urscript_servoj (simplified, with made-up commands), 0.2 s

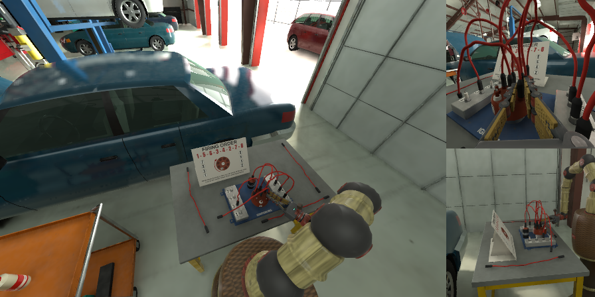R joints 75 38 63 76 78 88 3, 386 -275 113, 89 46 -4, 46 -89 -1, 17. Torso joints 384. Base. Camera 51 159 1010, 66 -22 -71, -32 -95 0
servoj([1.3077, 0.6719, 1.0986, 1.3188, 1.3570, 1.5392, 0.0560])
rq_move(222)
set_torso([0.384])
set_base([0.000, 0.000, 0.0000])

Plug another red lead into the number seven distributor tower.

servoj([1.3114, 0.6754, 1.0968, 1.3157, 1.3532, 1.5394, 0.0588])
rq_move(203)
